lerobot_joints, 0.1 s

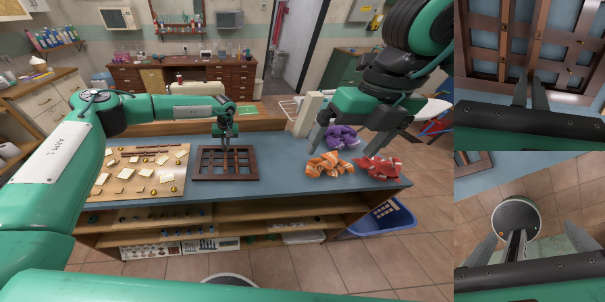R joints 120 54 -83 126 -56 104 -103, 385 -219 315, 0 0 -100, 0 -100 0, 110. L joints 97 16 -107 77 -80 77 -118, 668 45 49, 0 -1 -100, -7 100 0, 8. Torso joints 595. Base. Camera 138 4 531, 72 5 -69, 6 -100 0
{"right_j1.pos": 120.1, "right_j2.pos": 54.0, "right_j3.pos": -82.5, "right_j4.pos": 125.9, "right_j5.pos": -56.3, "right_j6.pos": 104.1, "right_j7.pos": -102.6, "right_grip.pos": 100, "left_j1.pos": 96.9, "left_j2.pos": 16.4, "left_j3.pos": -106.5, "left_j4.pos": 76.7, "left_j5.pos": -79.9, "left_j6.pos": 77.2, "left_j7.pos": -118.0, "left_grip.pos": 8, "t1.pos": 595.4, "forward.pos": 0.0, "left.pos": 0.0, "turn_left.pos": 0.0}

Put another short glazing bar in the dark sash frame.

{"right_j1.pos": 120.1, "right_j2.pos": 54.0, "right_j3.pos": -82.5, "right_j4.pos": 125.9, "right_j5.pos": -56.3, "right_j6.pos": 104.1, "right_j7.pos": -102.6, "right_grip.pos": 100, "left_j1.pos": 96.4, "left_j2.pos": 16.3, "left_j3.pos": -106.7, "left_j4.pos": 76.6, "left_j5.pos": -80.2, "left_j6.pos": 76.8, "left_j7.pos": -118.0, "left_grip.pos": 0, "t1.pos": 595.4, "forward.pos": 0.0, "left.pos": 0.1, "turn_left.pos": 0.0}
